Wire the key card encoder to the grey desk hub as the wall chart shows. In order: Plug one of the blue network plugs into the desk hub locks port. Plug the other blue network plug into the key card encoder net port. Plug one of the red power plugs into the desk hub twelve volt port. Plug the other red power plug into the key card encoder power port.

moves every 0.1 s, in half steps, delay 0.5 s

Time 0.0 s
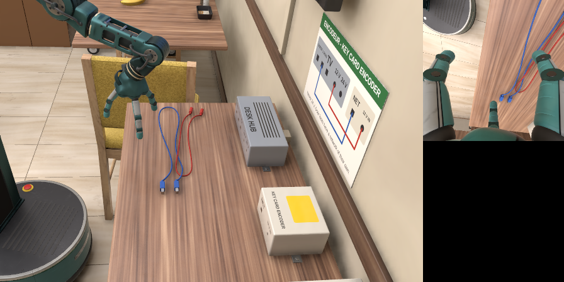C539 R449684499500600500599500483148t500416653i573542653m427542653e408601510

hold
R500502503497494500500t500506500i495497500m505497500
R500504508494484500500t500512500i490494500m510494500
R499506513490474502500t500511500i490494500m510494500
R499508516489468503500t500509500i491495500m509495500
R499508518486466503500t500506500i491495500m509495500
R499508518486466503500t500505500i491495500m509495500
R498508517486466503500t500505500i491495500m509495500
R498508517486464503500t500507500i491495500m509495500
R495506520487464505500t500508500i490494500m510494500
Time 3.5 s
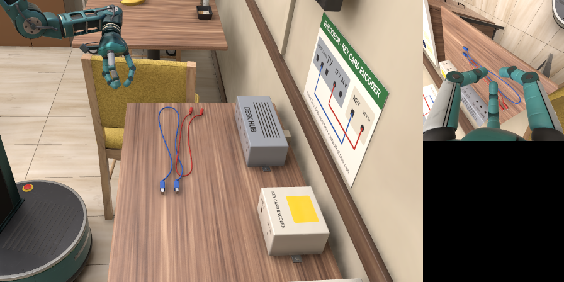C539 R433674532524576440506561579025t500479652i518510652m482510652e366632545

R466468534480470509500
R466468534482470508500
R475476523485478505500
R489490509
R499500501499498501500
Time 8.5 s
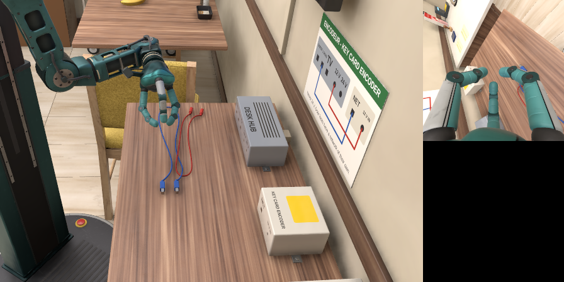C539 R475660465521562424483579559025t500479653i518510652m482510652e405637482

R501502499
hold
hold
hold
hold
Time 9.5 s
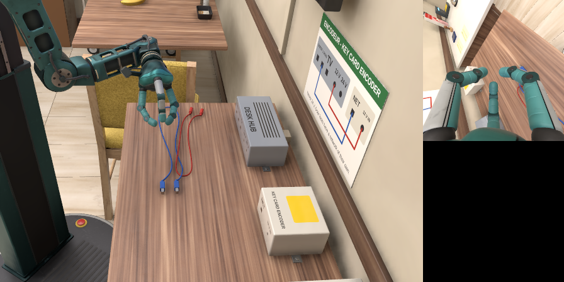C539 R474660465521561424483579559025t500479653i518510652m482510652e405638481

R500552500e500544500
R500546500e500542500
R500540500e500542500
R500540500e500542500
R500542500e500542500
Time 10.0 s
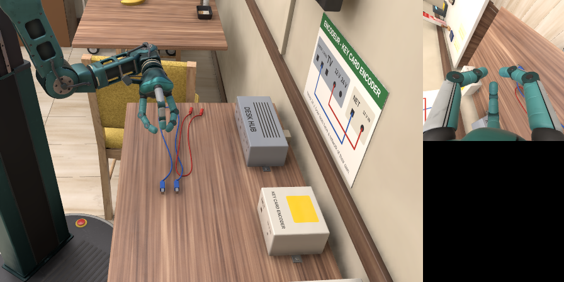C539 R474667465521562424483579559025t500479653i518510652m482510652e405643481

R500542500e500542500
R500538500e500542500
R500526500e500540500
hold
hold
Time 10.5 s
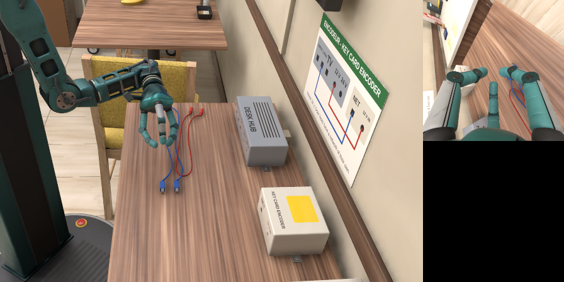C539 R474679465521561424483579559025t500479653i518510652m482510652e405654481

hold
hold
hold
R500518494
R502534489
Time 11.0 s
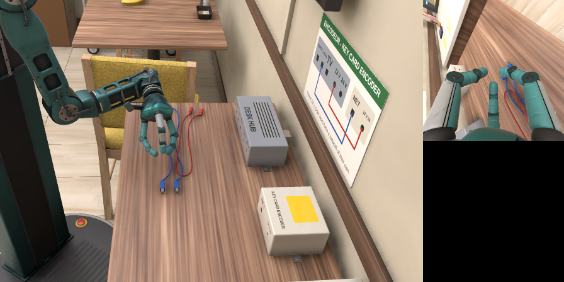C539 R474686465521562424483579559025t500479653i518510652m482510652e405664481

R502548483
R502554483500502500500
R502556483
R502556483
R501552484
R501544487
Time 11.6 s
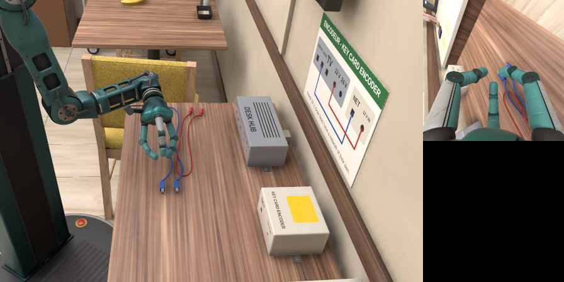C539 R474689464521561424483579559025t500479653i518510652m482510652e405664481

R501532493
R501520499
R501516501
R500514500
R500510500
